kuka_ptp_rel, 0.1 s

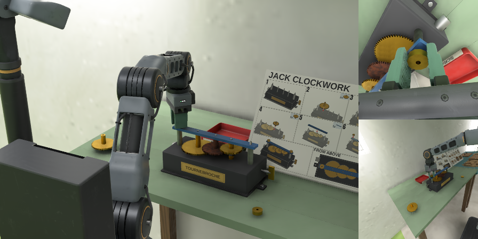R joints -15 27 78 0 75 -121, 551 129 148, 0 0 -100, 70 72 0, 26. Torso joints 378. Base. Camera -885 -710 893, 79 46 -41, 49 -87 -3

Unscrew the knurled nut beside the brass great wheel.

PTP_REL {A1 0.02, A2 -0.18, A3 0.26, A4 0.04, A5 -0.34, A6 -7.19}
GRIP(38.0)
